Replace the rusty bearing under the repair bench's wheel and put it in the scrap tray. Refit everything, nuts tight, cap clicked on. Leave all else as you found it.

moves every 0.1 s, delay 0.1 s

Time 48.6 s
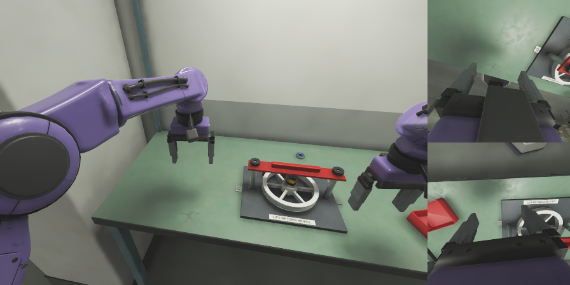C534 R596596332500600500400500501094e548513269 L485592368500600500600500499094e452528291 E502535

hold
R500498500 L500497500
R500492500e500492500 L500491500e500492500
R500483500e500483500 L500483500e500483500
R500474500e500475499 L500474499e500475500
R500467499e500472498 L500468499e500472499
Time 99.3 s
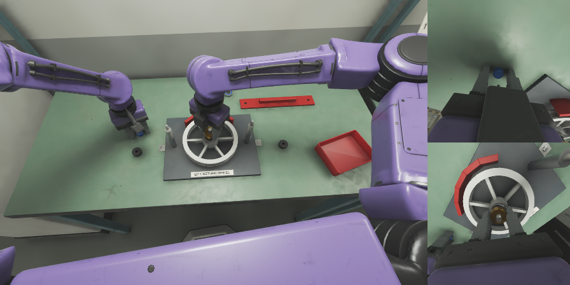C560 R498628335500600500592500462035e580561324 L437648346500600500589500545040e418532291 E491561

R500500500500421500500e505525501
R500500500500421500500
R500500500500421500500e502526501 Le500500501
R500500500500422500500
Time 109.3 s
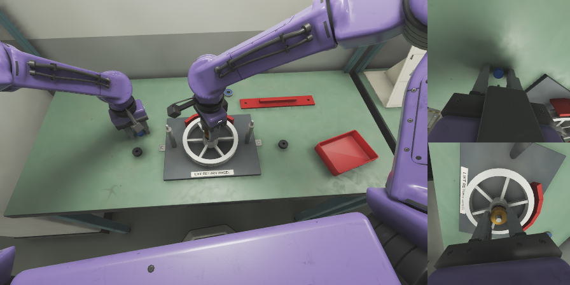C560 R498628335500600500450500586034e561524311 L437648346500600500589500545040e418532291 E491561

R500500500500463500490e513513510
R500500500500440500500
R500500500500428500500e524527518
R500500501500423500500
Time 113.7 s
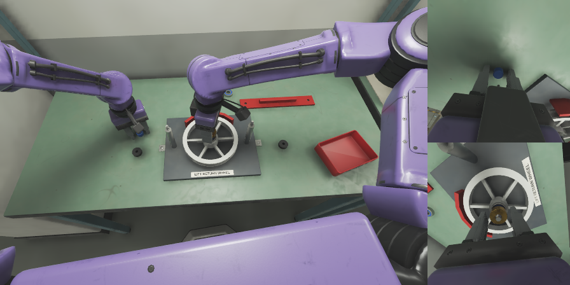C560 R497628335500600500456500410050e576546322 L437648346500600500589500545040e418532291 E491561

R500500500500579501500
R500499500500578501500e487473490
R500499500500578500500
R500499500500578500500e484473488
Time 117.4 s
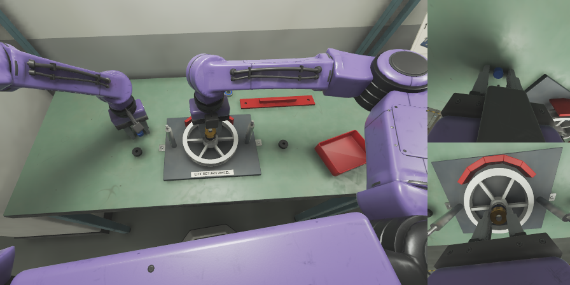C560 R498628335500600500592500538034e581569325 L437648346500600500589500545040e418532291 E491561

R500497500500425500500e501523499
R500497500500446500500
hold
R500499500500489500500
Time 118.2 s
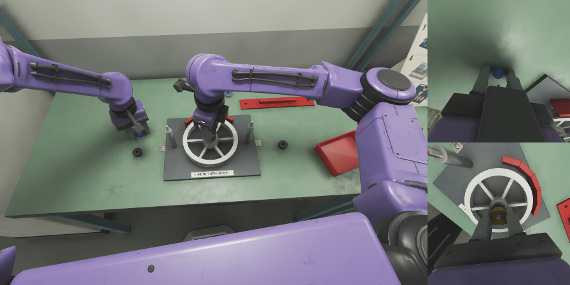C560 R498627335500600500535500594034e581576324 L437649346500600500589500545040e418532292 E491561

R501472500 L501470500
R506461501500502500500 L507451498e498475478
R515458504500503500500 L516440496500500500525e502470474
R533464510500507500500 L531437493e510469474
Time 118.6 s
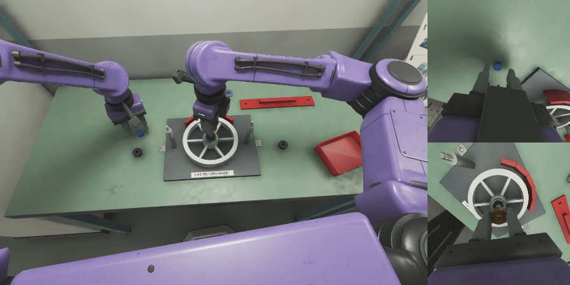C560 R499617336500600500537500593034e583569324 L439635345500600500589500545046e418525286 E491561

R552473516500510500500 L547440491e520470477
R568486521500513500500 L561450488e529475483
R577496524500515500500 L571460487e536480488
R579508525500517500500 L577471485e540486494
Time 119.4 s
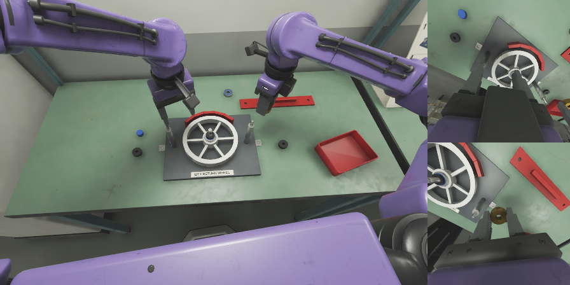C560 R542619350499600500566500575034e613570305 L482613338499600500589500545065e442514280 E491561

R547561514500516499500 L557531489e540517513
R531562509500513500500 L535543493e529522517
R519557506501510500500 L518550497e515526522
R509547503501507500500 L505548499e505525523
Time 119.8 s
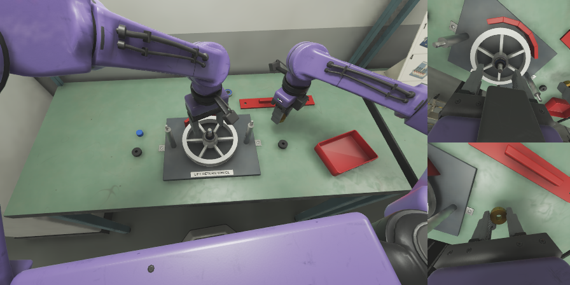C560 R555638354500600500577501563034e618576299 L497625335499600500589501545065e452520285 E491561

R503536501 L501541500e500522520
R501522500 L499526500e499515513
Le499508507
hold
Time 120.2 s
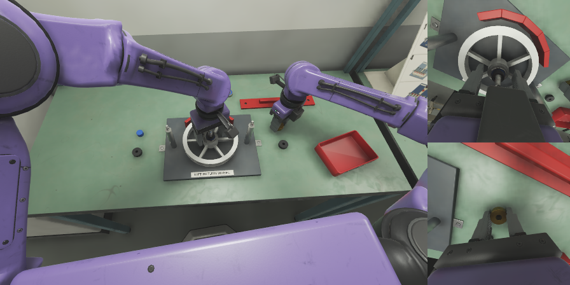C560 R556648354500600500579500561034e618579299 L498636335500600500589500545065e453526289 E491561

hold
hold
L500501500
R499501500500500500518 L500501500500500500460
L500500500500500500460
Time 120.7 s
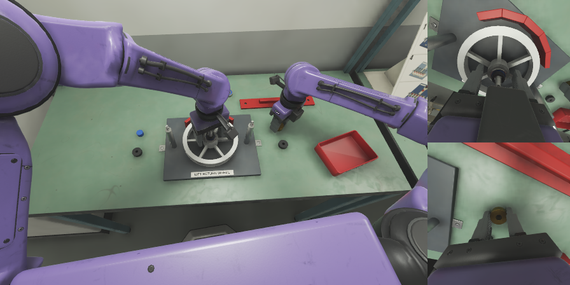C560 R556648355500600500579500561036e618579299 L498637335500600500589500545063e453526290 E491561

L500500500500500500460
L500500500500500500490
L500498500500500500490
L500489500500500500490
L500478500
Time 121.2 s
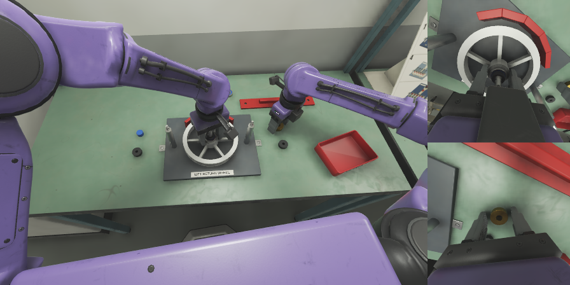C560 R556648355500600500579500561052e618579299 L498636335500600500589500545047e453526290 E491561

L500467500
R500499499 L500460499
L500458499
R500497499 L500458500e489485487
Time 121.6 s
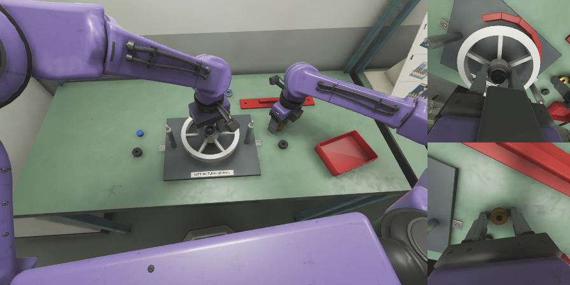C560 R556648355500600500579500561052e618579299 L498625335500600500589500545047e450521286 E491561

R500485500 L500460500e489487488
R499469500 L498463500e489488489
R495450499 L491467499
R488437496500500500488 L482471498
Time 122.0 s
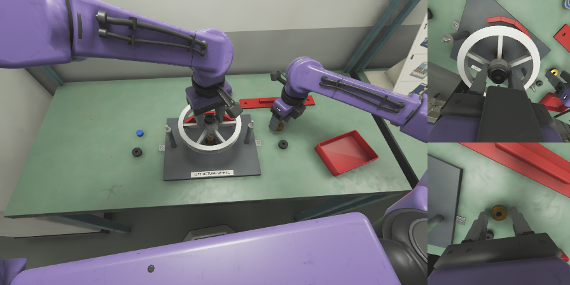C560 R556640354500600500579500561052e619577299 L497612335500600500589500545047e446516282 E491561

R475431491 L470476497
R460433486 L459480497
R444445482e473482530 L449484497
R431458478499500499500 L444487497
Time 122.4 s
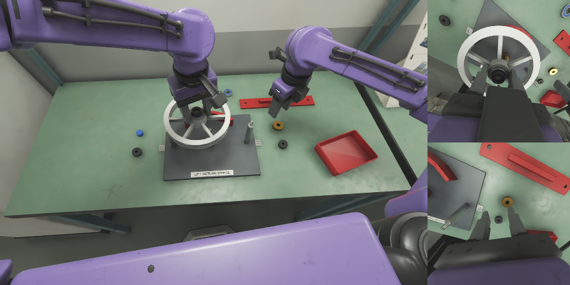C560 R545618351499600501580500561040e615570304 L485605334500600500589500545047e437512277 E491561

R423475476 L441491496e458493483
R420488474 L441493496e458496483
R421500474 L440496496
R425509475e444499532 L440497496
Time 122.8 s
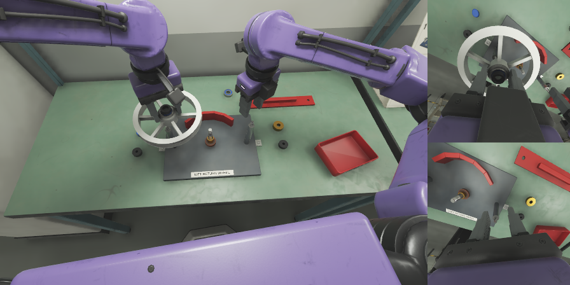C560 R523612344501600500580499561040e603566314 L468603333501600500589500545047e427510272 E491561

R434515478 L442500495
R445520482 L445501496
R462525487 L451503497
R478531492 L457505497e475506488
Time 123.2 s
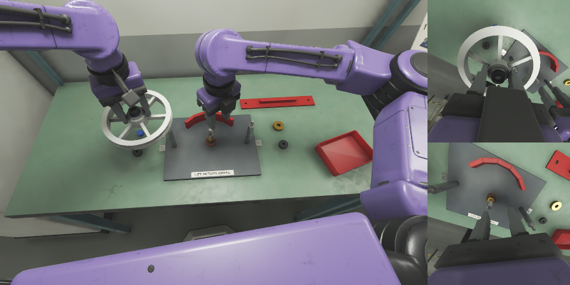C560 R500618336501600500580499560040e583566324 L447603331501600500589499545047e413510265 E491561

R490540496 L466507498e479507492
R496547499 L474510498
R499547500e500530499 L484508499
R501541500e501527498 L492504499
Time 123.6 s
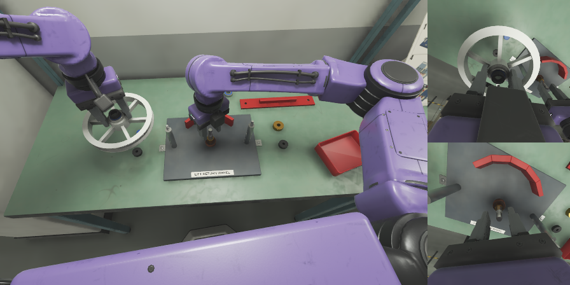C560 R497632335501600500580500560040e580574325 L437606331500600500589500545047e407512263 E491561

R501526500
R501513499
hold
hold
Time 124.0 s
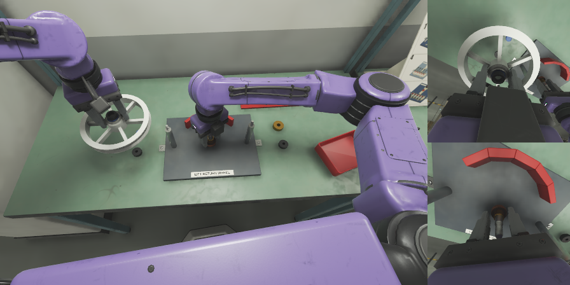C560 R498639335500600500580500561040e580578324 L437606330500600500589500545047e406513262 E491561

hold
R500500500
R500500501500500500460
hold
hold
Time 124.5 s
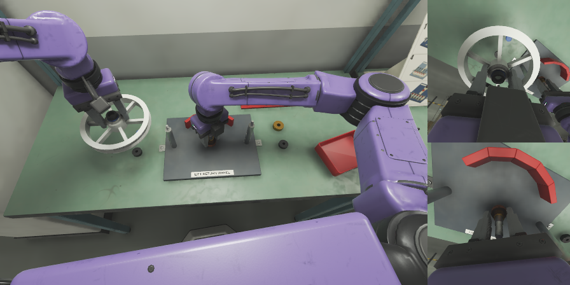C560 R498639335500600500580500561020e581578324 L437606330500600500589500545047e406513262 E491561

hold
R500497500
R500487500
R500475500
R500462500
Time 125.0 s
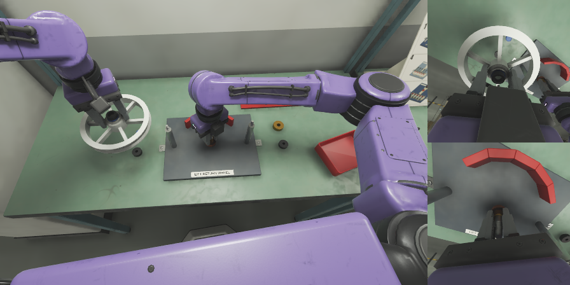C560 R498637335500600500580500561020e581576324 L437606330500600500589500545047e406513262 E491561

R500456500e501476501
R500454499e500476500
R501459498
R504472492
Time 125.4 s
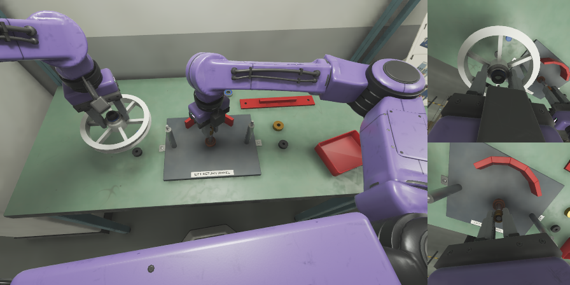C560 R498623335500600500580500561020e581568325 L437606330500600500589500545047e406513262 E491561

R508488485
R512509476
R515526470
R516540467e517523494 Le500499500
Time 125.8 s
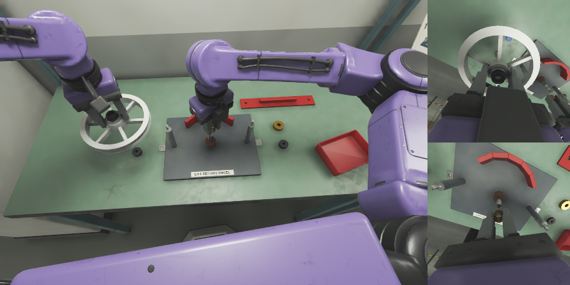C560 R500620330500600500580500561020e585567323 L437606330500600500589500545047e406512262 E491561

R516548467e515528494
R513549472e513530494 Le500499501
R510545478e510528494
R506537486
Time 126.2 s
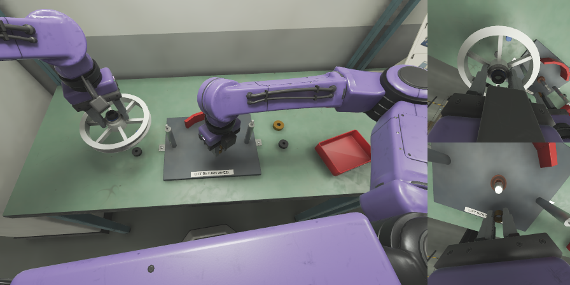C560 R505635320500600500580500560020e589576322 L437606330500600500589500545047e406512262 E491561

R504529492
R502518496
hold
R500503499
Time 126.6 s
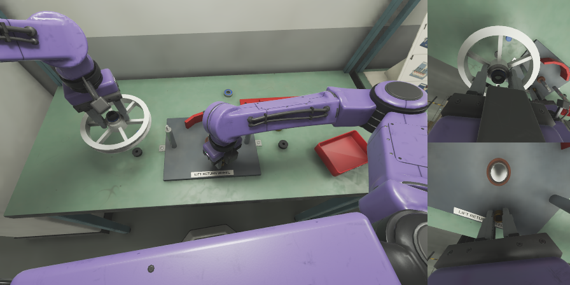C560 R506645317500600500580500561020e590581321 L437607330500600500589500545047e406513262 E491561

hold
hold
R500501500500500500520
hold
hold
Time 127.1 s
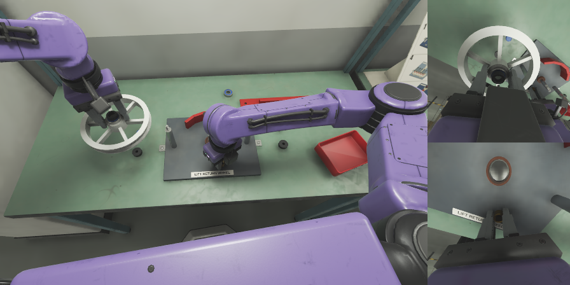C560 R506645317500600500580500561040e590581321 L437607330500600500589500545047e406513262 E491561

hold
R500497500
R500486500
R499473502500500500512
R496461509e496477504
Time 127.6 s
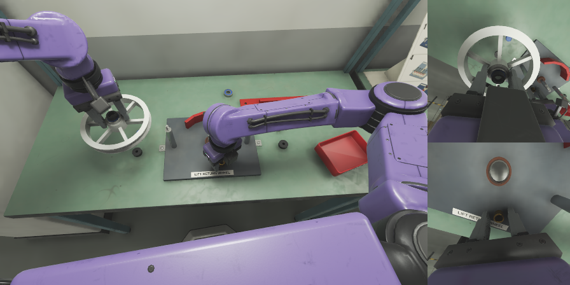C560 R506643317500600500580500561041e590578321 L437606330500600500589500545047e406513262 E491561

R491453519e494476505
R486450529
R482451535
R482462536
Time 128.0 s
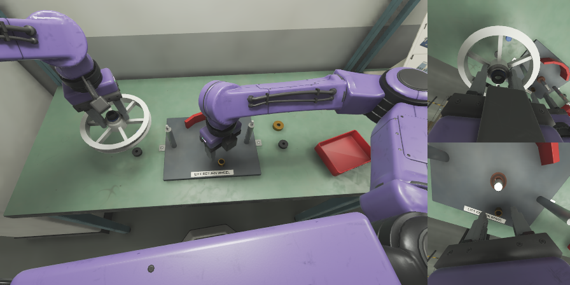C560 R503628324500600500580500561052e586570323 L437607330500600500589500545047e406513263 E491561

R484475533
R489498524e488502504
R493520514e492517503 Le500502498
R497541506e496528501
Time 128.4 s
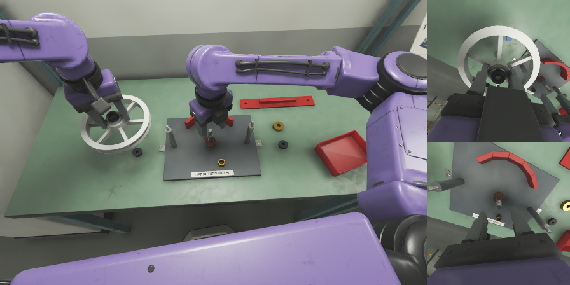C560 R498621334500600499580500561052e581568325 L437606330500600500589500545047e406513262 E491561

R499551502e500533499
R500551500
R500543499
R500528499
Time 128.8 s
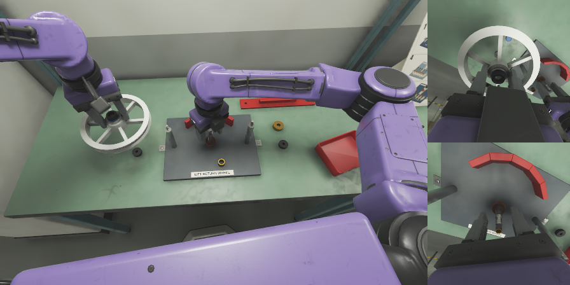C560 R498637335501600499580500561052e580578324 L437607330500600500589500545047e406513262 E491561

hold
hold
hold
hold
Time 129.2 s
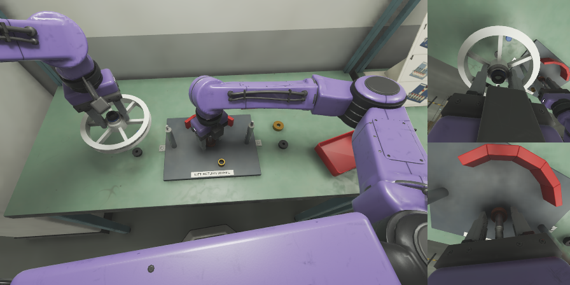C560 R498642335500600500580500561052e580580324 L437607330500600500589500545047e406513262 E491561

hold
R501499500500500500460
R501499500500500500460
R500499500500500500466
hold
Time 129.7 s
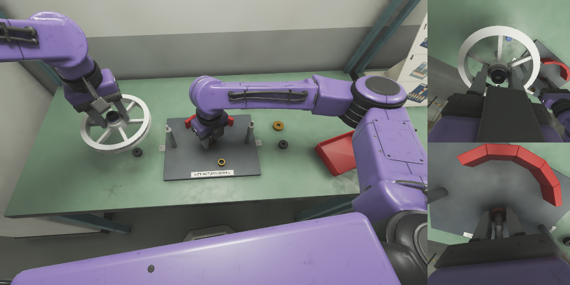C560 R498642335500600500580500561033e580580324 L437607330500600500589500545047e406513262 E491561

R500498500
R500487500
R500474500e502488501
R500460500
R500453500
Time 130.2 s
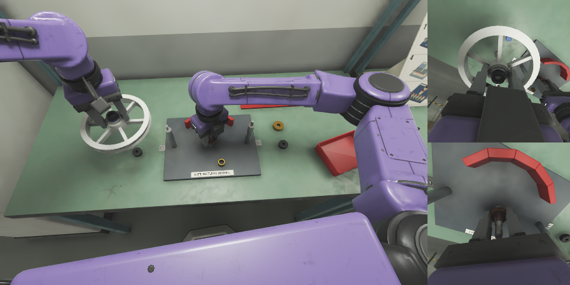C560 R498635335500600500580500561033e581577324 L437607330500600500589500545047e406513262 E491561

R500449500
R503449499500501500500e504470499
R514454498500502500500e514475495
R529461497500504500500e528479489
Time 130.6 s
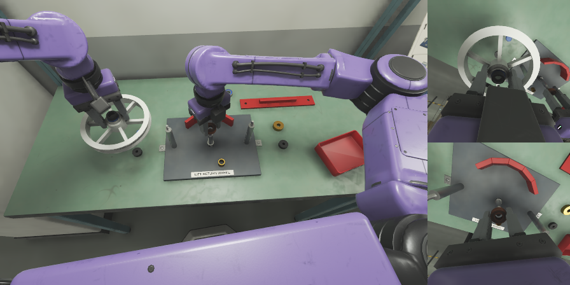C560 R498621335500600500580500560033e581569325 L437607330500600500589500545047e406513262 E491561

R549472496500506500500e544486481
R565483494500508500500e558493471
R575493493499510500500e565500462
R579500492499511499500e566504454
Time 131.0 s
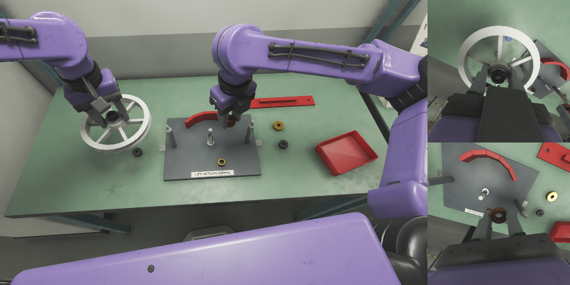C560 R514612334499600501584500554033e594563319 L437606330500600500589500545047e406513262 E491561

R580505492499512499500e563508447
R580509492500512499500
R580513492500513499500
R580515492500513499500
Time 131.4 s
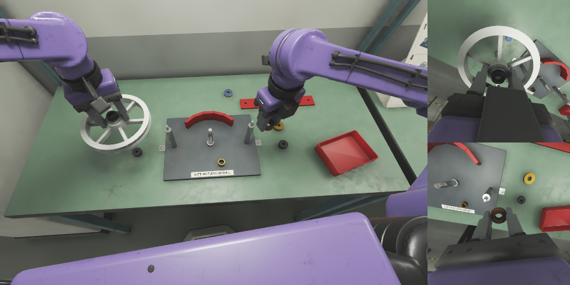C560 R543614332499600501591500541033e620566298 L437607330500600500589500545047e406513262 E491561

R580518492499513499500
R580519492499513499500
R579521492499513499500
R579522492500513499500
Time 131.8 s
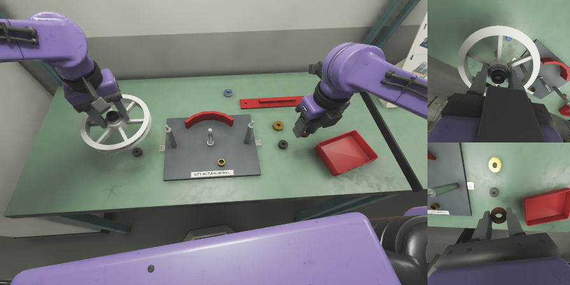C560 R569620330499600500596501527033e631570274 L437607330500600500589500545047e406513262 E491561

R577525492500512499500
R575526492500511499500
R567527493500509499500e502501455
R558527494500507499500
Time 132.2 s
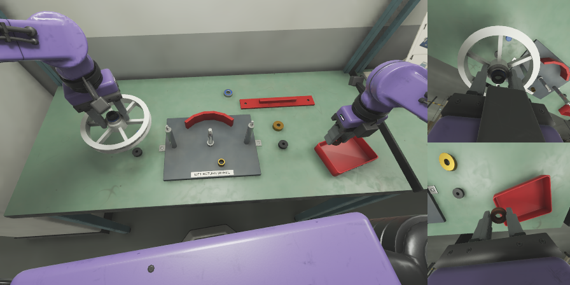C560 R593628328499600500599501515033e634572255 L437607330500600500589500545047e406513263 E491561

R544526495500505499500
R532523497500504500500
R518516498
hold
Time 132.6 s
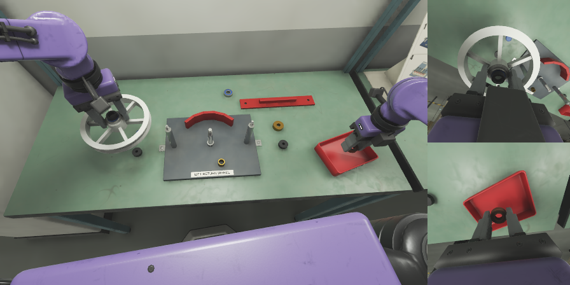C560 R605636327500600500600500509033e634571249 L437606330500600500589500545047e406513262 E491561

R503503499
hold
hold
hold
R500507500
